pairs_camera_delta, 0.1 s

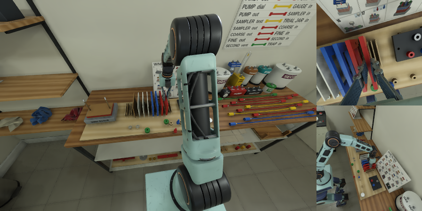R 55 -56 770, 0 69 72, 99 -8 7, 10. Base. Camera 638, 0 -69 -73

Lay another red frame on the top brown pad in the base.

position x=+0 y=-13 z=-14 grip=-10 | base forward=+0 left=+0 turn_left=+0.0
